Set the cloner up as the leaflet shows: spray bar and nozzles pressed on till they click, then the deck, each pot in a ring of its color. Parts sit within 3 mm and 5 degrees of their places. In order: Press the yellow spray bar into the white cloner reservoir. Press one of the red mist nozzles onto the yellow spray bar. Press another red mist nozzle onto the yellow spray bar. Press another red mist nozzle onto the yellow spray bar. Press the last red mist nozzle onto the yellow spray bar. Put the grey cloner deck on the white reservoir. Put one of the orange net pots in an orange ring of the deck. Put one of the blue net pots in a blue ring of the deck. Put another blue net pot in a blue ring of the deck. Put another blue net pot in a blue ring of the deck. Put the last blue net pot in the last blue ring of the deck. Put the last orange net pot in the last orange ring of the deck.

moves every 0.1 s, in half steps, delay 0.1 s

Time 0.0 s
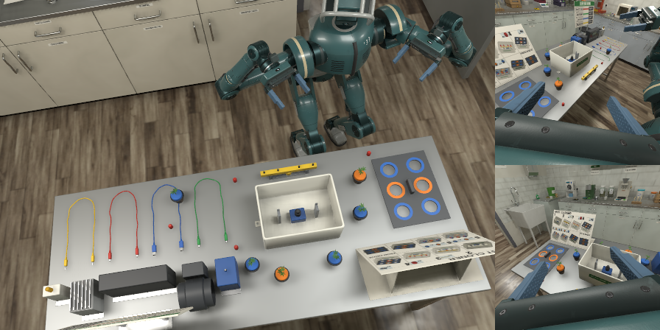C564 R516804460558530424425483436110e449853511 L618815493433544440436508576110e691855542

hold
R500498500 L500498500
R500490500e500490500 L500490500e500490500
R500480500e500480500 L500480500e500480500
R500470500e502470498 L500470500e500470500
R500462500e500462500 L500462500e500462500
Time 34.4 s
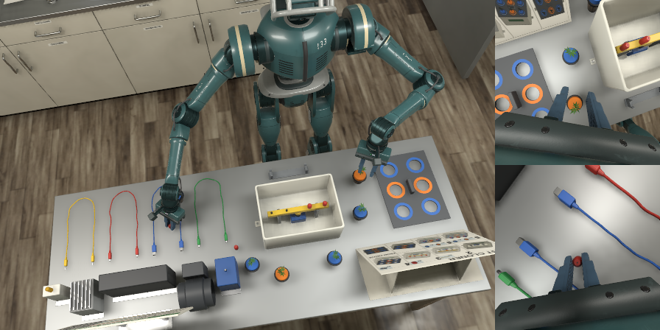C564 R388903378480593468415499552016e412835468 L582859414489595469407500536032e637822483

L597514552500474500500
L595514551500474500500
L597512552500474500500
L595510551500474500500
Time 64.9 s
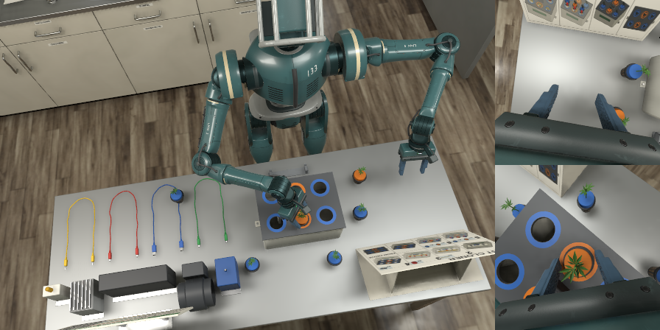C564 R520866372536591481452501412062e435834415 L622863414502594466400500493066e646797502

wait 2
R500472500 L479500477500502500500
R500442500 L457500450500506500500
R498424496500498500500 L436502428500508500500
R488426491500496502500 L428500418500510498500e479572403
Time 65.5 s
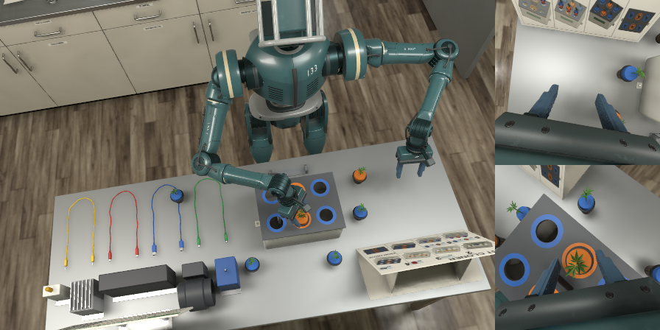C564 R520860372536591481452501412062e436832414 L617863409501594466400500495066e645803497

R465432474500494502500 L423500414500512498500e470564396
R440448457500490502504 L421498414498514500500
R423476446502488502500 L418498415498514500500
R419500442502486504500 L420496416498516500500
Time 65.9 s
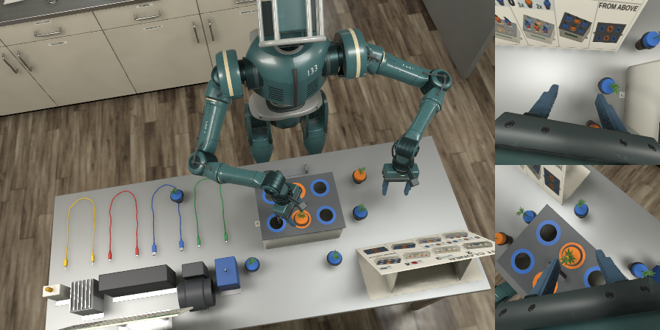C564 R513846367536592482456500410066e433825411 L602863391499594466400500503066e639817475

R419522440502486504500 L422496418500518500500
R421534442500486502500 L422494418500520500500
R423544444500486502500 L418496417500520500500
R423548444500486504500 L416502417498520500500
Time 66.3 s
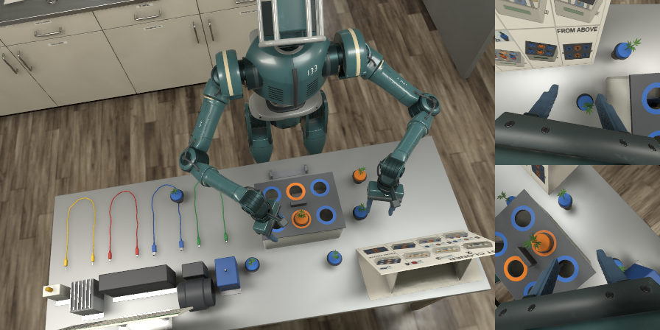C564 R497849355535593487466500406066e426822412 L585862374495594467401500516066e627823455

R427552446500486504500 L418512421498516500500
R431558450500486504500 L418520425498512500500
R436566455500488504500 L416526427498510500500
R446570461500490502500 L416530431500510500500
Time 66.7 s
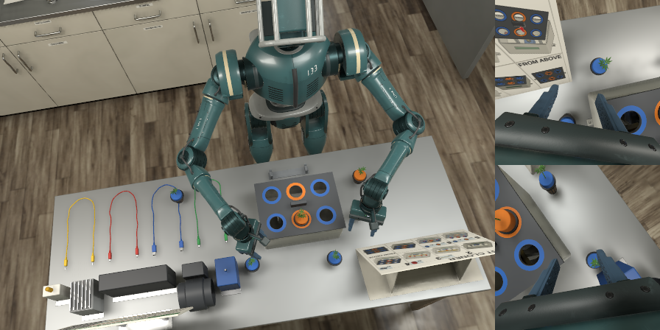C564 R481860343534593491475500403066e425821412 L568864357491594468404500528066e611823439

R458562470500494502500 L423534438500508500500
R471548478500496502500 L437532447498506502500
R487526489 L460532466498504502500
L483530483498504500500
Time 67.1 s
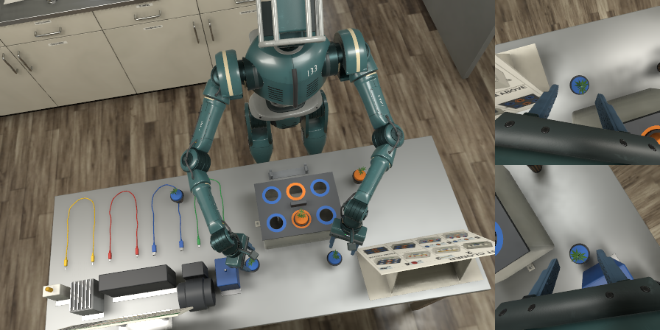C564 R472872336534594494481500402066e429822411 L552871344489594469406500534066e592822428

L496520496
hold
R498500500
hold
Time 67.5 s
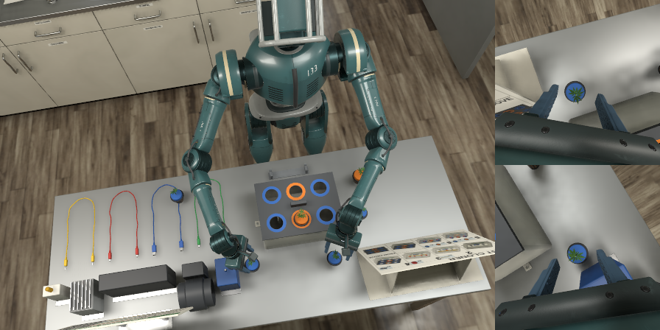C564 R471874336534594493481500402066e429823411 L549875342488594469407501536066e588822427

hold
hold
L500528502500500502500
L500556504500498502500
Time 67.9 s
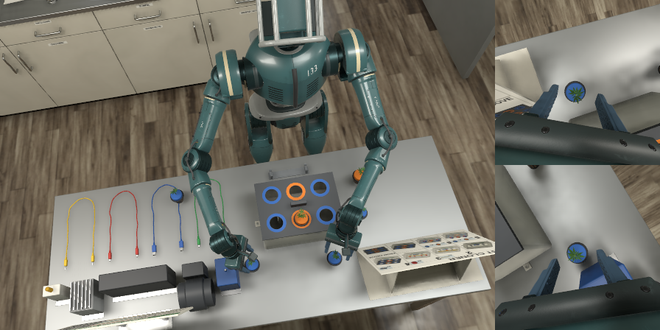C564 R471874336534594493481500402066e429823411 L549875342488594468407500536066e588822427

L500574504
L500572502
L500560500
L502542500
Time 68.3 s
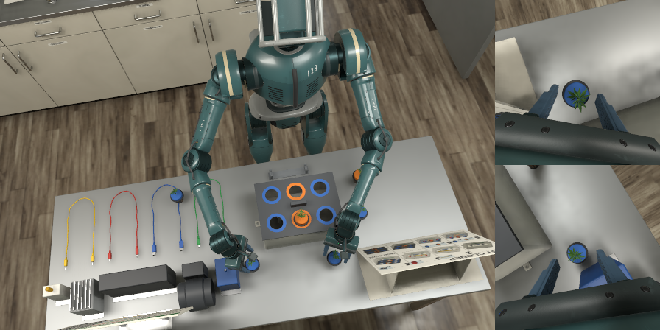C564 R471874336534594493481500402066e429823411 L549890343488594469406500535066e585827429

L500522500
hold
hold
L500498500500500500460
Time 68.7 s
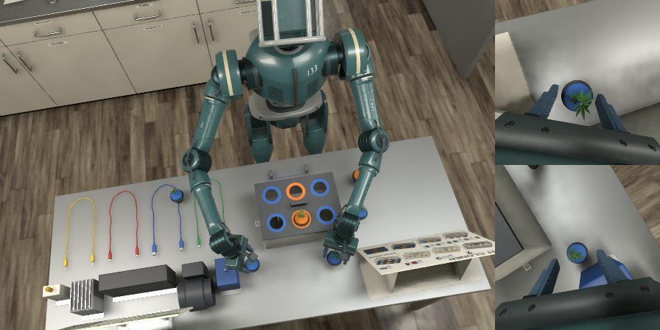C564 R471874336533594493481500402066e429822411 L549894343488594468406500535066e583829429

L500500500500500500460
L500500500500500500460
L500500500500500500460
L500500500500500500460
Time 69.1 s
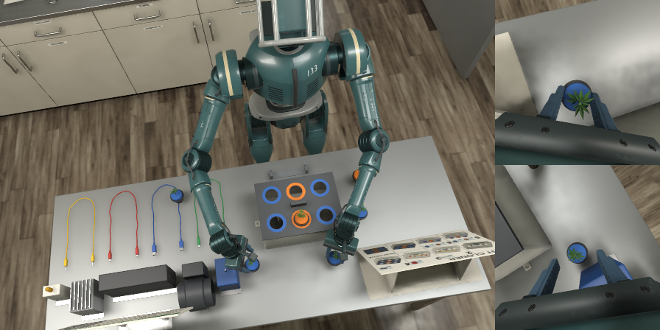C564 R471874336534594493481500402066e429823411 L549894343488594468406500535046e583829429

L500500500500500500490
L500500500500500500490
L500500500500500500490
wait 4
L500470500
L500436502500502500500
L500408506500504500500
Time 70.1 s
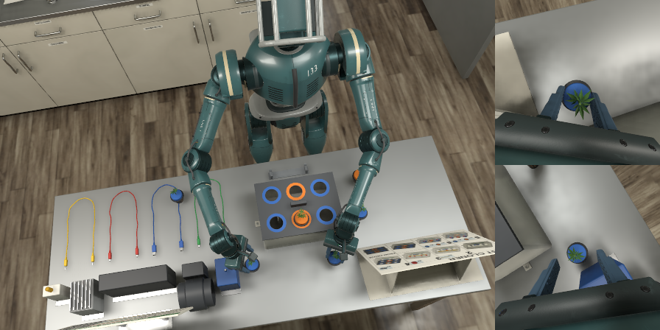C564 R471874336534594493481500402066e429823411 L549892343488594468406500535045e584828429

L495398514500506500500
L493390522500508500500
L490392532502510500500
L490398544502510502500e534480504
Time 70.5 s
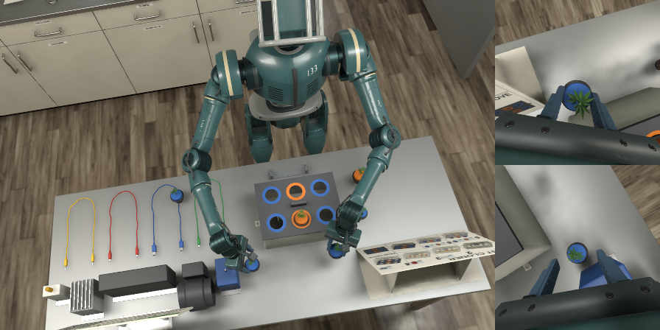C564 R471874336534594493481500402066e429823411 L548871345487594468408500539045e592822428

L487408555502508502500e534486508
L484436575502508500500e539496516
L479462595
L479490601502504500500
